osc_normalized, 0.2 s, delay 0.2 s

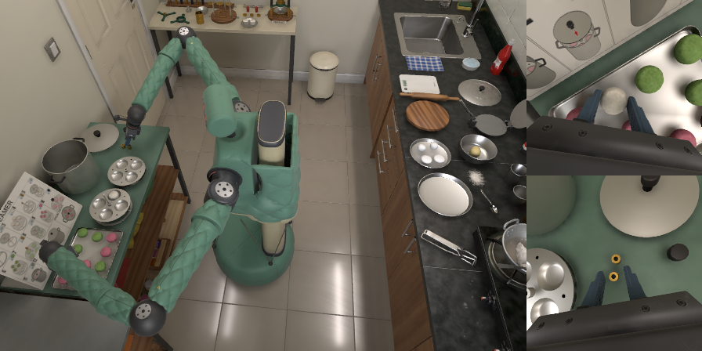R 679 -187 836, 48 13 -87, 26 -97 0, 34. L 729 503 802, 20 -19 -96, -71 -71 0, 46. Base. Camera -198 1069 2274, 7 -60 -80, -100 -9 -2

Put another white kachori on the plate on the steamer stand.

[0.000, 0.000, 0.000, 0.000, 0.000, 0.000, 0.39, 0.000, 0.000, 0.000, 0.000, 0.000, 0.000, 0.24, 0.000, 0.000, 0.000]
